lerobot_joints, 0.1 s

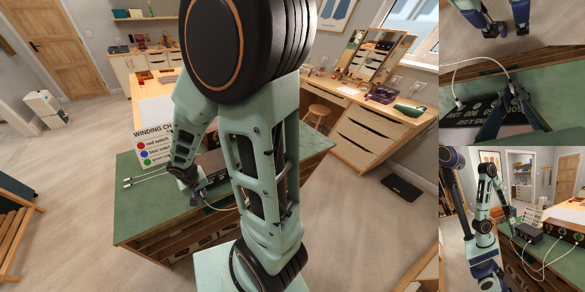R joints -20 15 11 141 -32 26 48, 320 106 951, 11 -15 -98, -19 97 -17, 11. Torso joints 418. Camera -1 113 1558, 69 -19 -70, -27 -96 0
{"j1.pos": -19.6, "j2.pos": 15.0, "j3.pos": 10.9, "j4.pos": 141.4, "j5.pos": -32.2, "j6.pos": 26.3, "j7.pos": 48.1, "grip.pos": 8, "t1.pos": 418.3}

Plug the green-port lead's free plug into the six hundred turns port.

{"j1.pos": -19.6, "j2.pos": 14.9, "j3.pos": 10.9, "j4.pos": 141.4, "j5.pos": -32.2, "j6.pos": 26.3, "j7.pos": 48.1, "grip.pos": 0, "t1.pos": 418.3}
